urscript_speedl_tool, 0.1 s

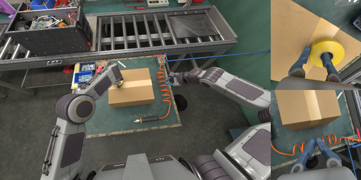R 211 533 268, -51 83 24, -10 -34 94, 0. L -125 584 272, 0 100 0, -31 0 95, 29. Base. Camera 1443, 0 93 36, 100 0 0

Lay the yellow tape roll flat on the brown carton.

speedl(in_tool([0.000, 0.000, 0.000, 0.00, 0.00, 0.00]), a=5) # right
rq_move(255) # right
speedl(in_tool([0.000, 0.000, 0.000, 0.00, 0.00, 0.00]), a=5) # left
rq_move(92) # left
set_base([0.000, 0.000, 0.00])
